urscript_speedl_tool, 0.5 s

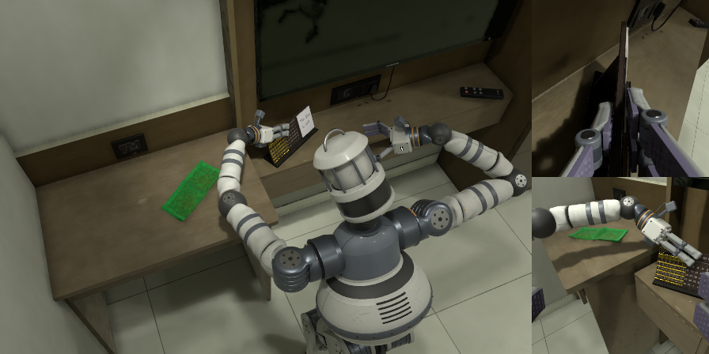R 295 1241 1020, -93 36 12, 18 13 98, 120. L 52 1420 1241, 69 46 56, 73 -38 -57, 10. Camera 1462, -1 81 59, 100 1 0

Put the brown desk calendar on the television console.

speedl(in_tool([0.000, 0.000, 0.000, 0.00, 0.00, 0.00]), a=5) # right
rq_move(0) # right
speedl(in_tool([0.000, 0.000, 0.000, 0.00, 0.00, 0.00]), a=5) # left
rq_move(167) # left
